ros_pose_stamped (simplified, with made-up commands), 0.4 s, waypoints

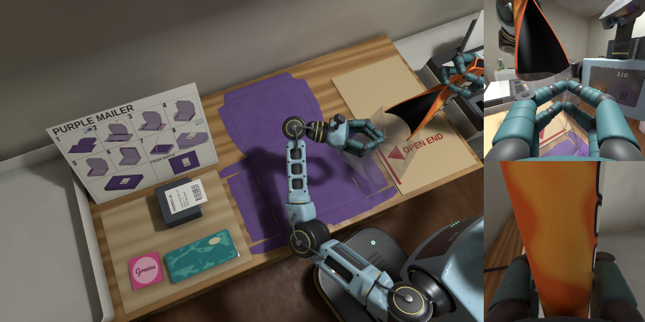R 401 -107 447, 2 93 38, -100 2 0, 0, tips 18 -12 129, 19 5 127, -19 9 129, -19 -7 128. L 418 11 255, -72 -69 9, -69 72 1, 0, tips 18 10 130, 19 -4 128, -19 -9 130, -19 6 128. Base. Camera 310 518 1030, 31 -21 -93, -56 -83 0
right_pose: {position: {x: 0.4006, y: -0.1073, z: 0.4469}, orientation: {x: -0.389, y: 0.399, z: 0.581, w: 0.593}}
right_gripper: {position: 0.0002}
right_thumb: {thumb_x: 0.0183, thumb_y: -0.0117, thumb_z: 0.1292}
right_index: {index_x: 0.0186, index_y: 0.0047, index_z: 0.1273}
right_middle: {middle_x: -0.0186, middle_y: 0.0087, middle_z: 0.1287}
right_ring: {ring_x: -0.0186, ring_y: -0.0074, ring_z: 0.1282}
left_pose: {position: {x: 0.4185, y: 0.0111, z: 0.2547}, orientation: {x: 0.254, y: -0.624, z: 0.275, w: 0.686}}
left_gripper: {position: 0.0000}
left_thumb: {thumb_x: 0.0185, thumb_y: 0.0096, thumb_z: 0.1297}
left_index: {index_x: 0.0186, index_y: -0.0036, index_z: 0.1277}
left_middle: {middle_x: -0.0186, middle_y: -0.0088, middle_z: 0.1299}
left_ring: {ring_x: -0.0186, ring_y: 0.0056, ring_z: 0.1284}
base: {forward: 0.0000, left: 0.0000, turn_left: 0.000}

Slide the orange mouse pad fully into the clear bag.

right_pose: {position: {x: 0.4004, y: -0.1075, z: 0.4462}, orientation: {x: -0.389, y: 0.400, z: 0.581, w: 0.593}}
right_gripper: {position: 0.0000}
right_thumb: {thumb_x: 0.0183, thumb_y: 0.0044, thumb_z: 0.1214}
right_index: {index_x: 0.0186, index_y: -0.0158, index_z: 0.1149}
right_middle: {middle_x: -0.0186, middle_y: -0.0153, middle_z: 0.1143}
right_ring: {ring_x: -0.0186, ring_y: 0.0149, ring_z: 0.1150}
left_pose: {position: {x: 0.4182, y: 0.0112, z: 0.2548}, orientation: {x: 0.256, y: -0.626, z: 0.275, w: 0.684}}
left_thumb: {thumb_x: 0.0182, thumb_y: -0.0081, thumb_z: 0.1204}
left_index: {index_x: 0.0186, index_y: 0.0186, index_z: 0.1136}
left_middle: {middle_x: -0.0186, middle_y: 0.0183, middle_z: 0.1131}
left_ring: {ring_x: -0.0186, ring_y: -0.0187, ring_z: 0.1129}
base: {forward: 0.0001, left: -0.0003, turn_left: 0.000}
